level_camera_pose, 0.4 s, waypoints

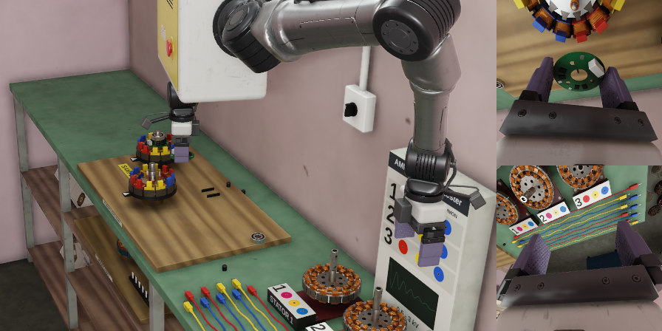R 337 758 1324, 0 100 0, 24 0 -97, 94. L -151 934 2104, 0 100 0, -5 0 100, 66. Base. Camera 1893, 1 42 91, 100 -4 0
R584690581500600500524500403094 L462734776500600500495500600066 B500500500

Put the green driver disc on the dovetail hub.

L454734773500600500453500588057
